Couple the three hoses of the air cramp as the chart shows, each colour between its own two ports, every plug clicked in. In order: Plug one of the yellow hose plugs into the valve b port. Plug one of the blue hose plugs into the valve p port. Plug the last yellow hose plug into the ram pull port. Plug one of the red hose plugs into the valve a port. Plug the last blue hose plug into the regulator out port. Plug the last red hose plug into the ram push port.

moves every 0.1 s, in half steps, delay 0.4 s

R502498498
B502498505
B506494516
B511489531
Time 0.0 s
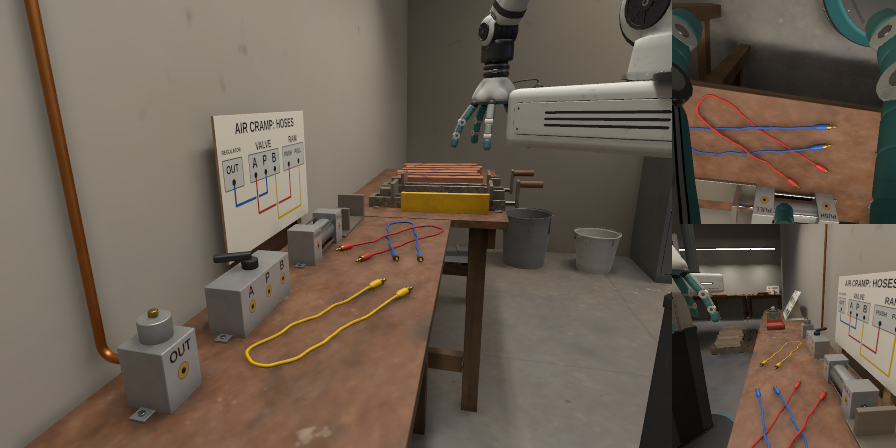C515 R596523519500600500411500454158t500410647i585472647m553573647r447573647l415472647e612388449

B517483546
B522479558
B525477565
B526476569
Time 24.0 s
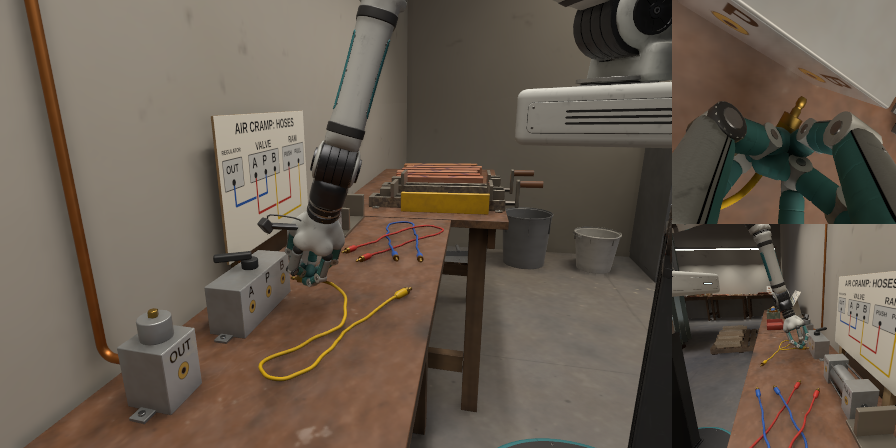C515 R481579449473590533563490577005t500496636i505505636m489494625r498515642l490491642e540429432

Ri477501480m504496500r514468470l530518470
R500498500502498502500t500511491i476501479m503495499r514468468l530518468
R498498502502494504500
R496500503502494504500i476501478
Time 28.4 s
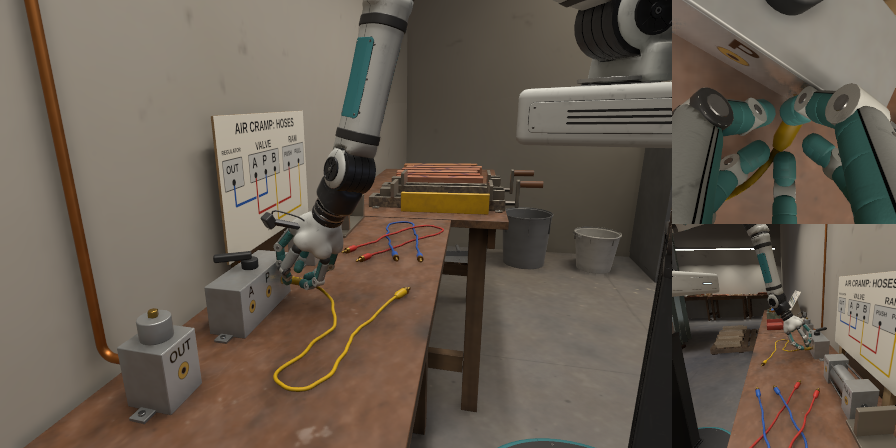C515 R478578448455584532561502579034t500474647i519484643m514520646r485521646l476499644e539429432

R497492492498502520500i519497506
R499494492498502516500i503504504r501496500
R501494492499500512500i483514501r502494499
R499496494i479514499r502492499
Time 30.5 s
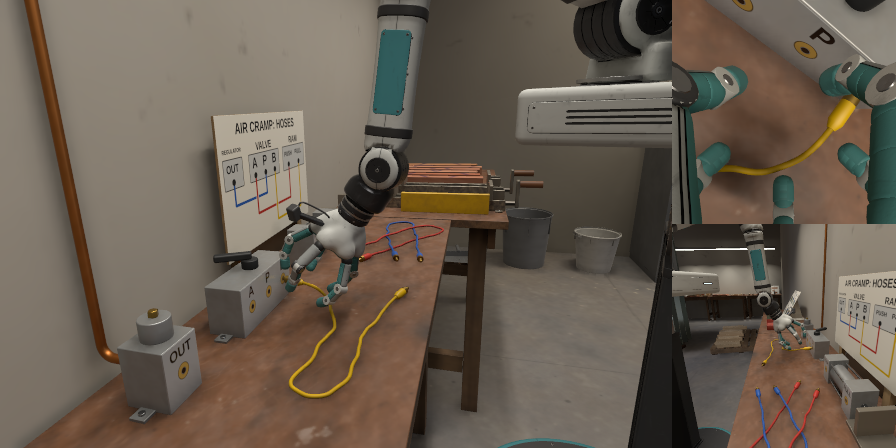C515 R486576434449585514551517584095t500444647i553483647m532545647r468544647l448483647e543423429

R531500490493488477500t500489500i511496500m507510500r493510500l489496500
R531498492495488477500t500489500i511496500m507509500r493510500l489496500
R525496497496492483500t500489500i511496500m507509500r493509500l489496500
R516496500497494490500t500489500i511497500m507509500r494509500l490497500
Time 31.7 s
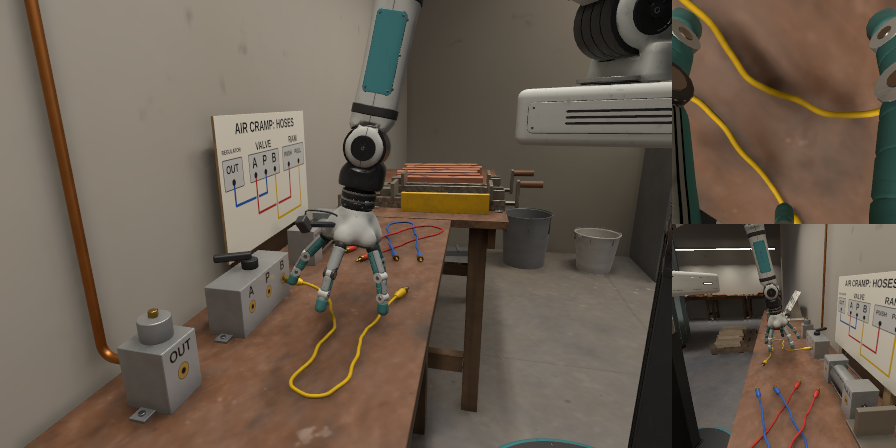C515 R501577428482598497539510592158t500410647i586472647m553573647r447573647l414472647e545418433

R531484512499490478500
R529482514499490478500
R526482517497488477500
R523480523497490475500
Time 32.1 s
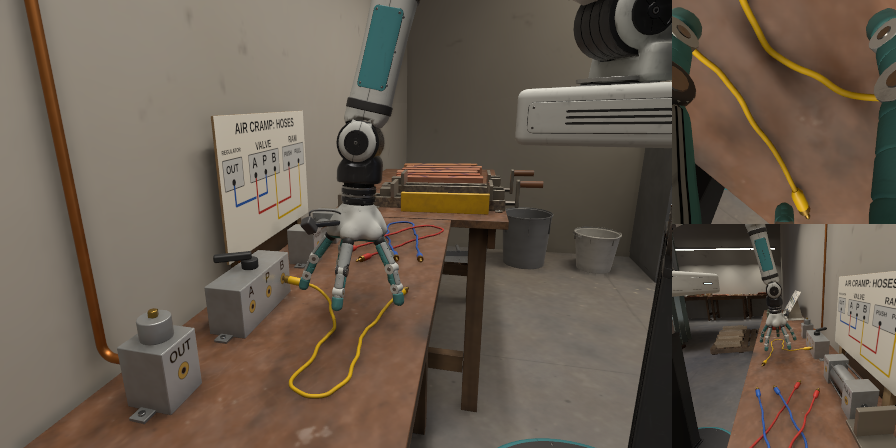C515 R507575429497600493533508594158t500410647i586472647m553573647r447573647l414472647e546417436

R521478527499490476500
R514478532501492478500
R501480538500494482500
R485484540502496486500
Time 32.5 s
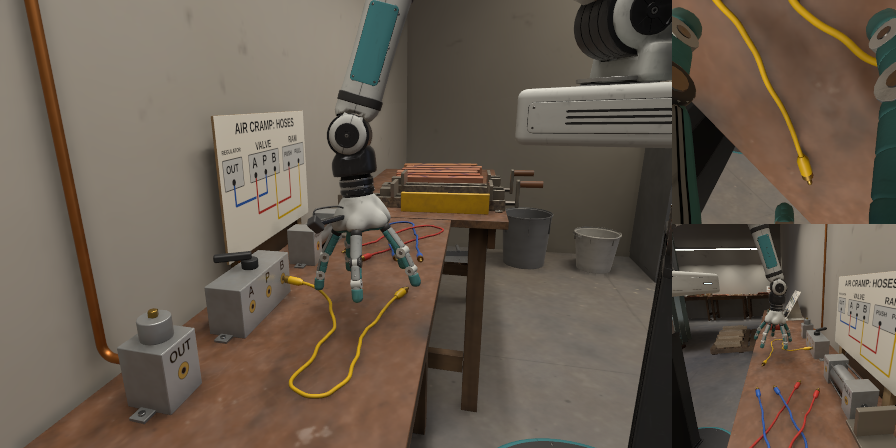C515 R513572432515598491526505597158t500410647i586472647m553573647r447573647l414472647e546417439

R463494538502502496500
R448504534501506506500
R442510533501508510500
R446514532501506510500
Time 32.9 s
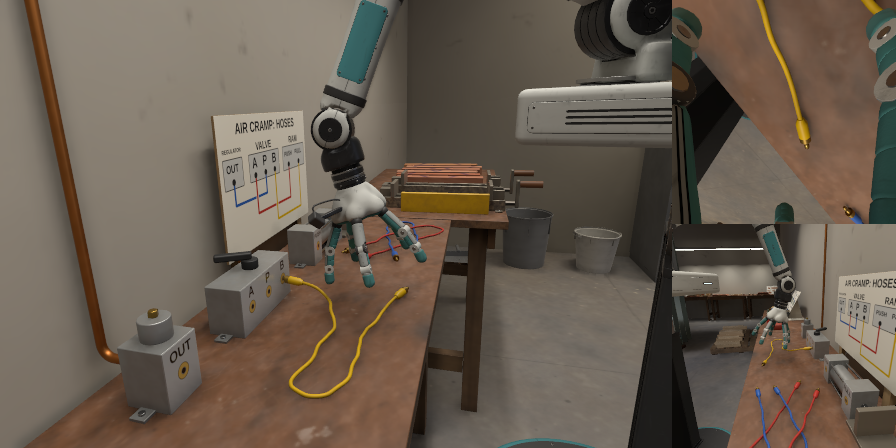C515 R515568439529595492521502598158t500410647i586472647m553573647r447573647l414472647e546418442

R454518529501506508500
R465520522501504506500
R476516515502502504500
R485516510500502504500
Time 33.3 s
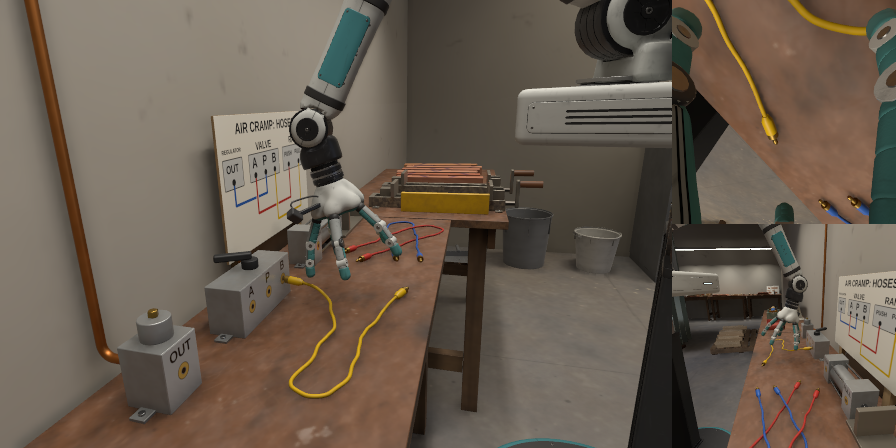C515 R503569447527596492525501597158t500410647i586472647m553573647r447573647l414472647e542424447

R493530505
R500540504
R506542503i500504500
R504532502i499506501
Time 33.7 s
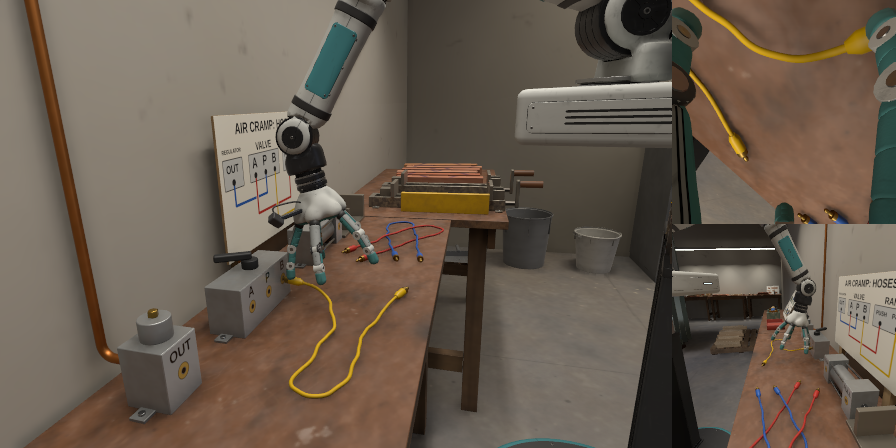C515 R496573451523597492527501596158t500410647i585471647m553573647r447573647l414472647e540428449

R506524501
R509518505i499508501
R514512518i498509502
R520506531i497510502
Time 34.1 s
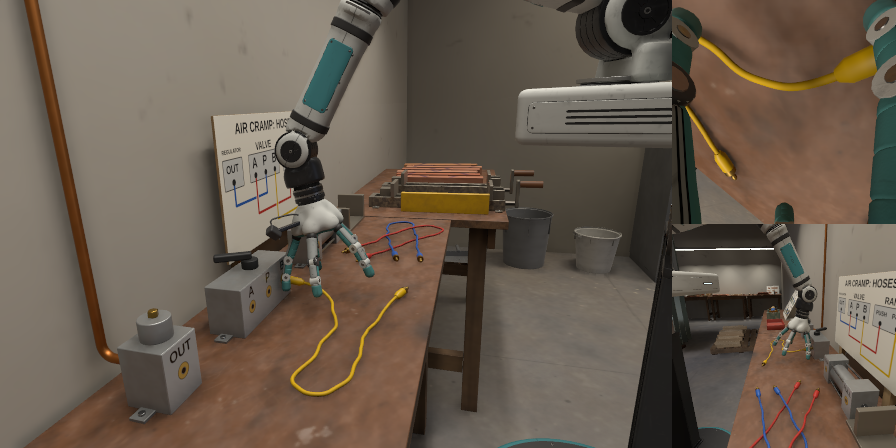C515 R494580452522597491527503596158t500410647i586466646m553573647r447573647l414472647e537434450

R524506537i497515504
R525504541i496521505
R529502544i495528508
R529502544i493534510
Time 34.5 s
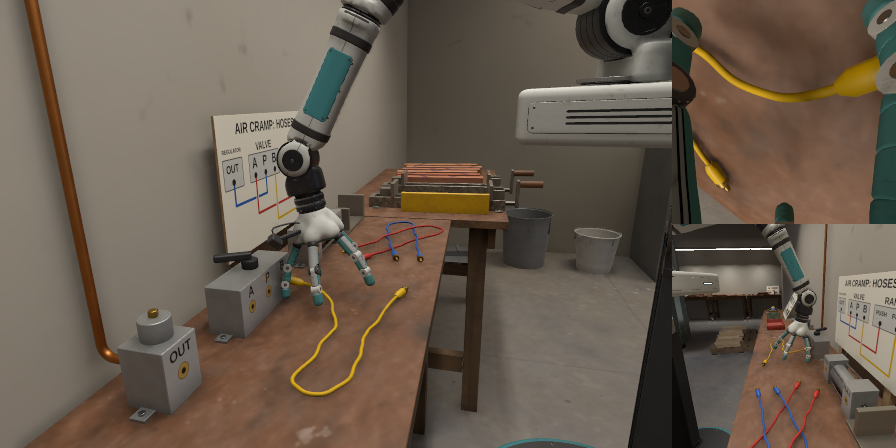C515 R495583452521597492525503597158t500410647i586462644m553573647r447573647l414472647e537436450

R526504537i490539512
Ri487543513
R521506529i484547514
Ri482551514
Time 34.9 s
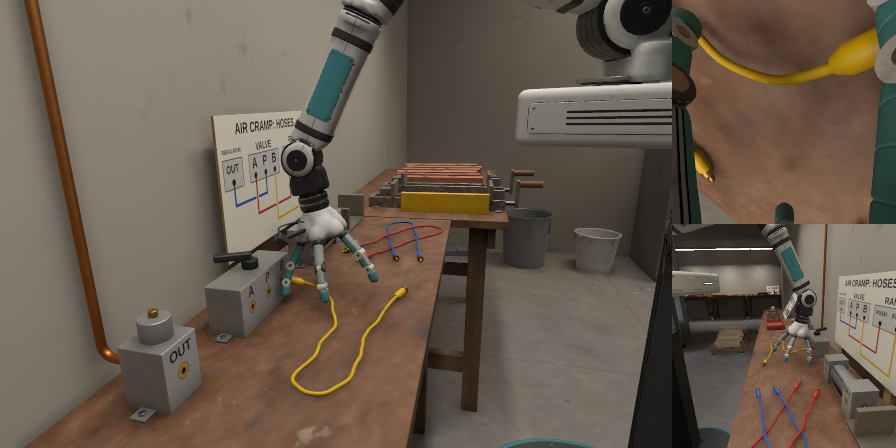C515 R496583457521598493519502598158t500410647i590448638m553573647r447573647l414472647e537436453

R521506529501530494500i480554514
R521504527i478558513
R519498523i476561512
R520486521t500503500i486541512m498498500r501498500l502501500
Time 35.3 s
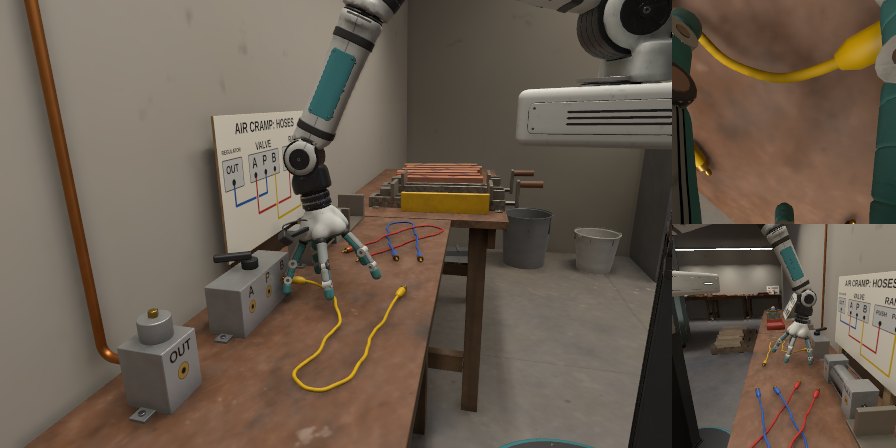C515 R497583458521598494515502599158t500410647i593447636m553573647r447573647l414472647e538435453

R520472521t500506500i491530509m496495500r503495500l506502500
R517458522t500509500i492527506m495493500r505493500l508503500
R513440526t500510499i489527506m494492499r506492499l509503499
R511438526t500508499i488527506m494492499r506492499l510503499
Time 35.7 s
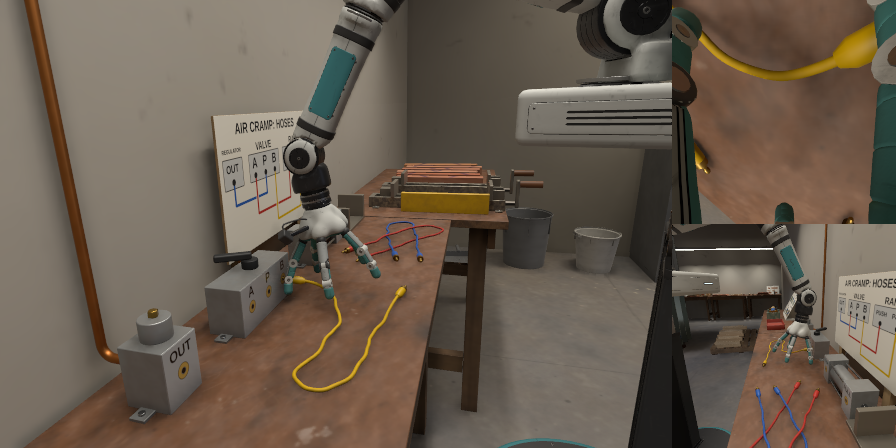C515 R497582458521598495515502599158t500410647i585449640m553573647r447573647l414472647e538433453

R508464515t500507499i489520503m494492499r506492499l510503499
R504490498t500505500i491507501m494492500r506492500l510503500
R501498494t500505500i490504500m494492500r506491500l510503500
Rt500505500i489504500m493491500r506491500l511503500
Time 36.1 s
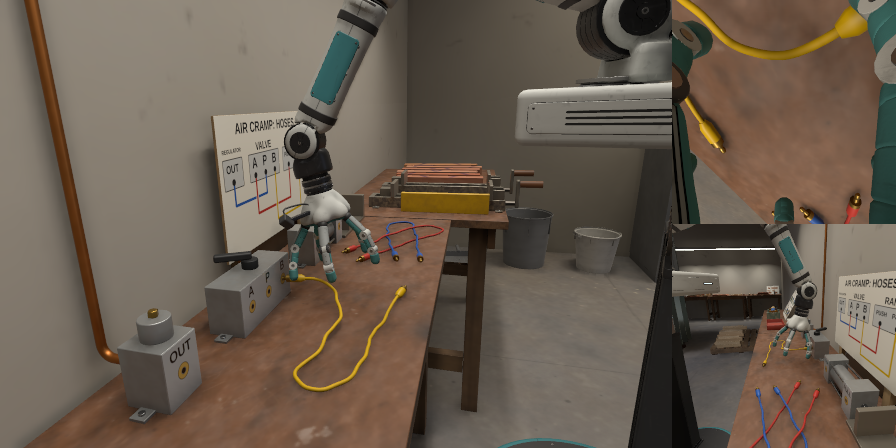C515 R499572462522597493521502598142t500421647i578467645m546564647r454564647l425476647e543425455

Rt500507500i489503500m493491500r507491500l511504500
Rt500508500i489503500m493490500r507491500l511504500
Rt500509500i489503500m493490500r507490500l511504500
Rt500509500i489504500m493490500r507490500l511504500
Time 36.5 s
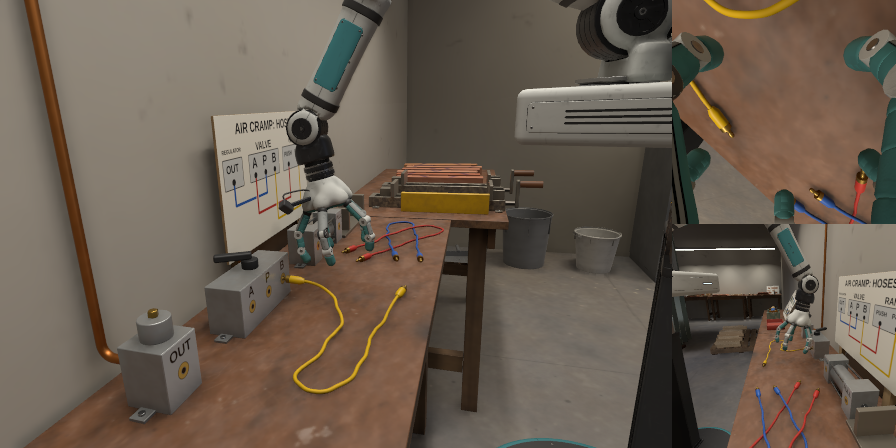C515 R499569462523597492527502596121t500428647i566479646m539554647r461554647l437479646e543425455

Rt500509500i489504500m493490500r507490500l511504500
Rt500509500i489504500m493490500r507490500l511504500
Rt500509500i489504500m493490500r507490500l511503500
Rt500510500i489504500m493491500r507491500l511503500
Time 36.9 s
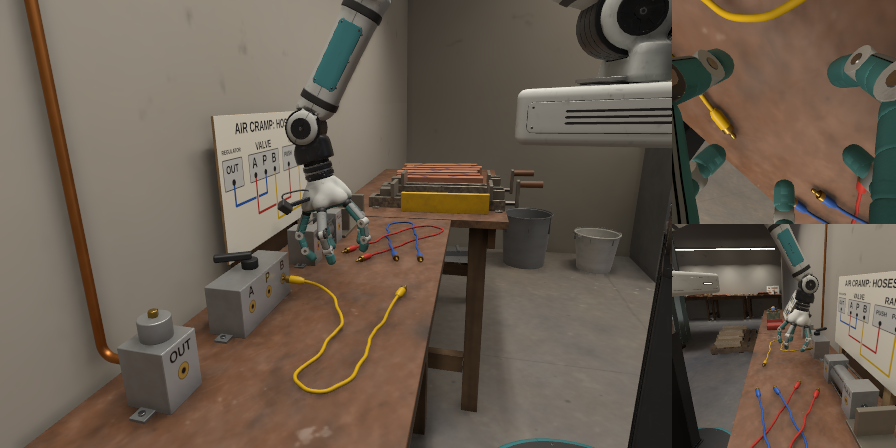C515 R499569462523597492528502596099t500437647i554482646m532544647r468544647l448483646e543425455

Rt500511500i489503500m497496500r503496500l505501500
Rt500511500i496501500m498496500r503496500l505501500
Rt500511500i496501500m499498500r501498500
Rt500501499i497501499m498497499r502497499l503501499
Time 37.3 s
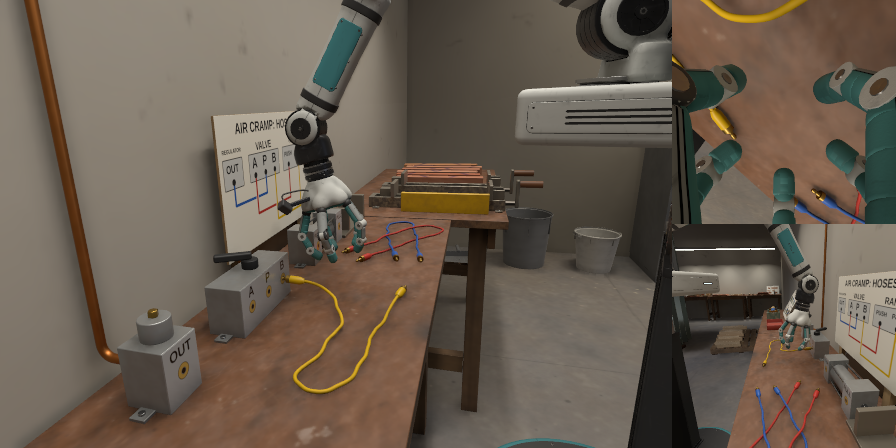C515 R499569462523597492528502596069t500449647i540487646m523531647r477531647l463488647e543425455

Rt500510496i482506493m489486493r510486493l517506493
Rt500501500i500500501m499500500r500499500l500501500
R505494491501500506500t500504501i501500501m500500501r500500501l500500501
R509490479503502512500i504499503l496499503
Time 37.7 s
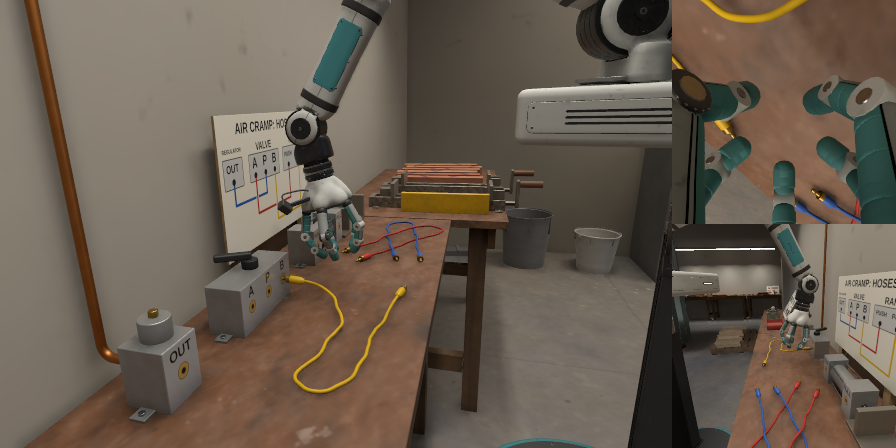C515 R499569462523597492528502596054t500461647i533489646m520527647r480527647l468489647e543425455

R508492467504504519500t500503501
R507502459505506525500t500504501m500500501r500500501
R503510458505508529500t500501500i498500500m499499500r501499500l502500500
R500514464504508531500t500508496i488504495m492490495r508490495l512504495
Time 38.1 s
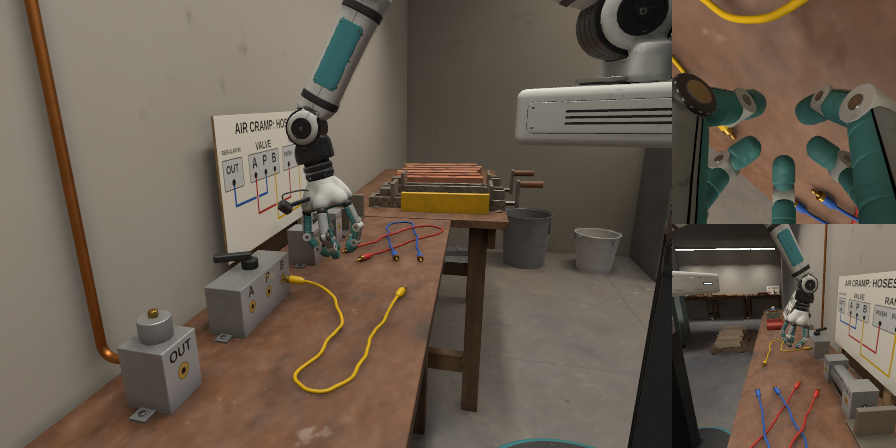C515 R500569460520598493528502596045t500466646i528491646m517523646r483523646l473491646e544422453

R498518468506508531500t500501499i500500501m500501500r500501500l499500500
R495518471506510531500t500501501i502499501m502502501r499502501l497499501
R495516475504510531500
R494514483507508529500m502502501r498502501
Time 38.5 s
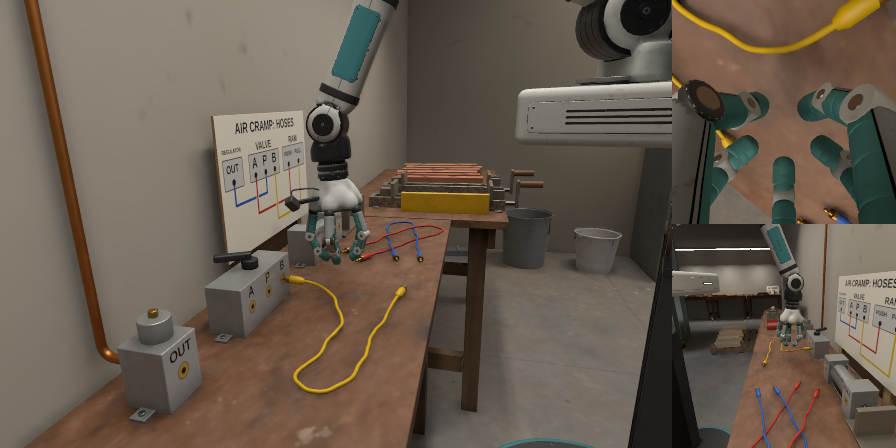C515 R500570453504600495531503595043t500469647i528491646m517523646r483523646l473491646e547418449

R494510487507508529500
R492508487504510531500
R491506491504510531500
R491504495506510531500
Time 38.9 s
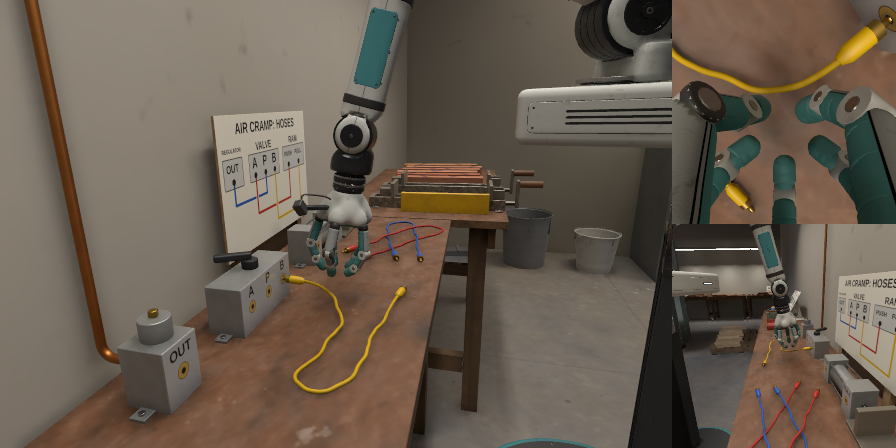C515 R498574446481598500537507593040t500471647i526491646m516523646r484522646l474492646e547417444

R490500499506508531500
R490500503506508531500
R487498505507508529500
R485496506507510529500
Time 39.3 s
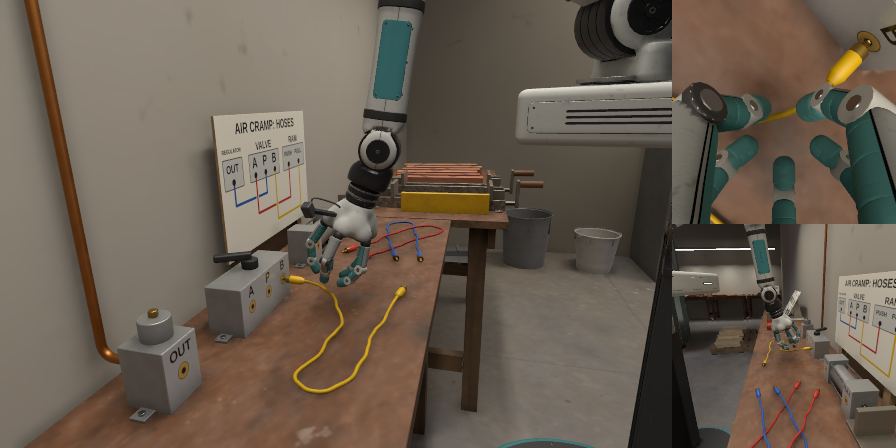C515 R495576444460591506541512590041t500471647i527491647m517523646r483523646l473491646e545419440

R483494510506510531500
R480494514506508531500
R478496515507508529500
R480498516505506525500
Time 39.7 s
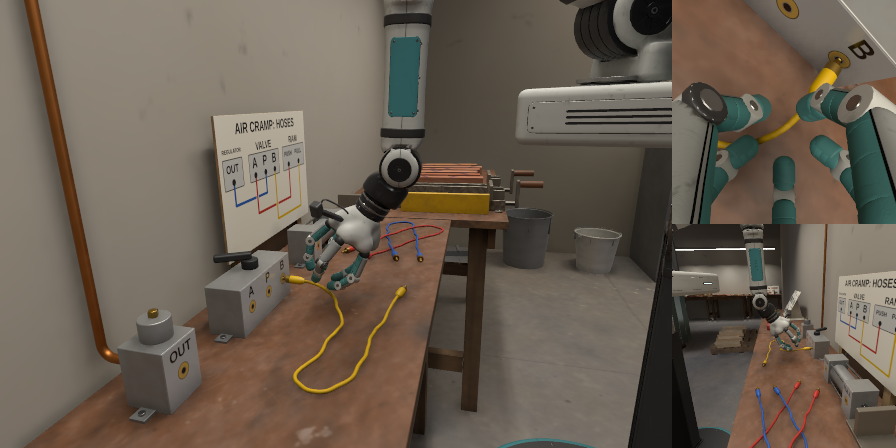C515 R491576445439578515544518588041t500471647i527491647m517523646r483523646l473491646e541426436

R482498514504506519500
R484500512503504512500
R485510510503502508500
R483524510
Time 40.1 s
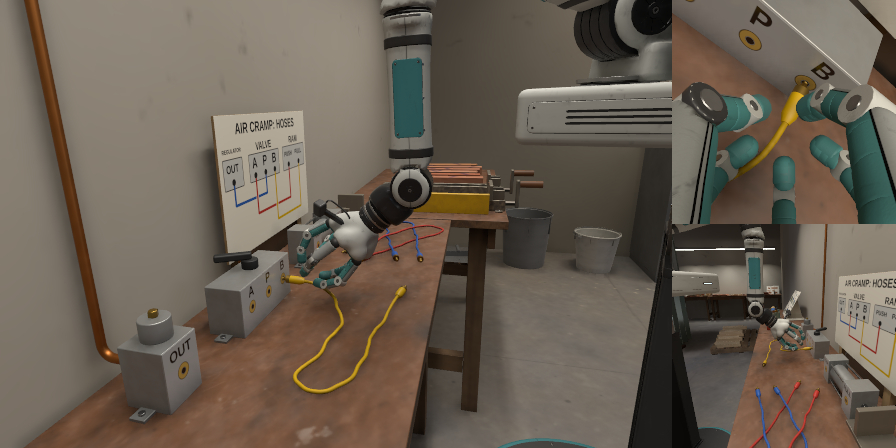C515 R486575447427564521545523586041t500471647i527491647m517523646r483523646l473491646e538432435

R483526506
R485518504
R492512503
R496508503
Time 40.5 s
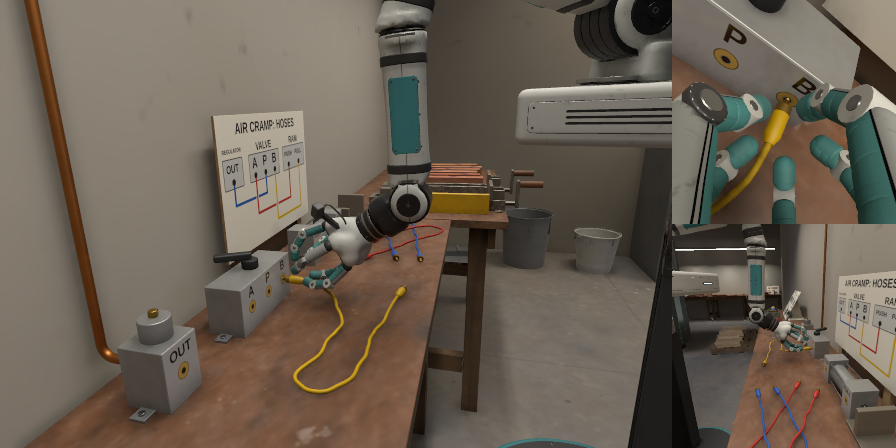C515 R482575450421556525545526585041t500471647i527491647m517523646r483523646l473491646e535438435

R498504502
hold
hold
R504496500t500501500
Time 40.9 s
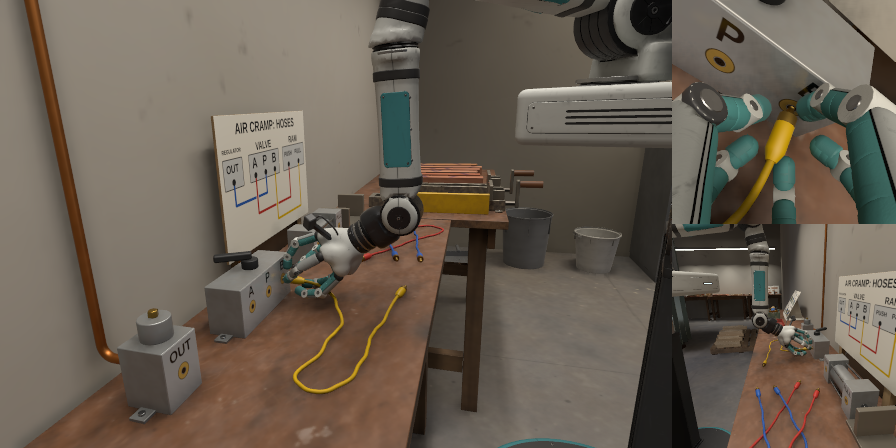C515 R478580451421556525545526585041t500471647i527491647m517523646r483523646l473491646e533444436

R506494501t500504498i495502498m497496498r503496498l504501498
Rt500515493i480507490m488483490r512483490l520506490
R502496500t500503500i498501500m499498500r501498500l502501500
Rt500502502i500500503m500500503r500500503l500500503
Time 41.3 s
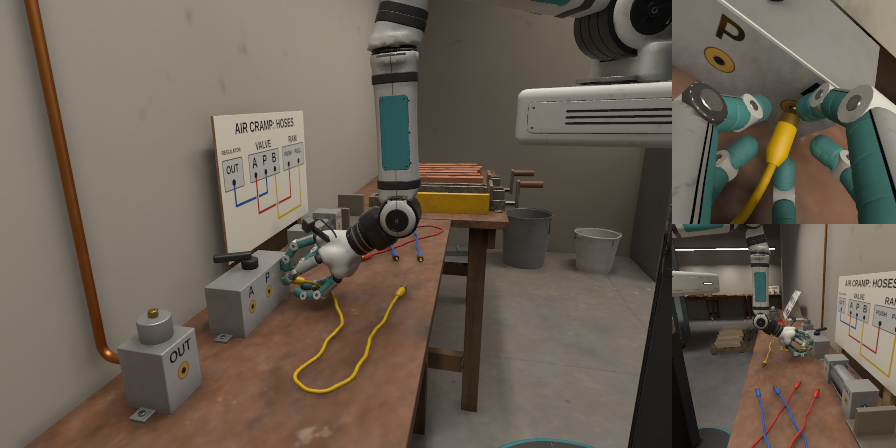C515 R477581452421556525545526585041t500472647i527491647m517523646r483523646l473491646e533444436

Rt500501504i502499505m501502505r494508505l490498505
Rt500508501i495502502m497496502l494498502
Rt500510500i490503500m494492500
Rt500505500i495502500m497496500
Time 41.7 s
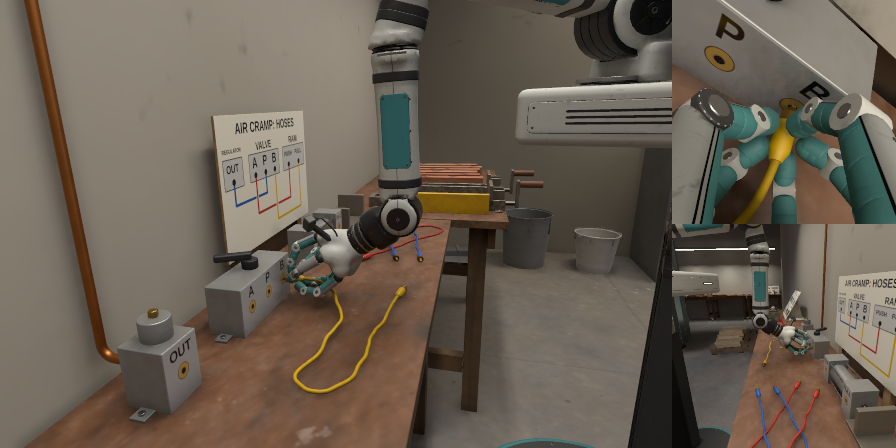C515 R478581452421556525545526585023t500480644i517494643m511515643r489516643l481494643e533444436

Rt500499500i494502500m497496500
Rt500507496i491503495m495493495r506492496l510503496
Rt500516490i479507485m488483486r513482488l522507488
Rt500512494i487504490m492490491r509488493l515505493
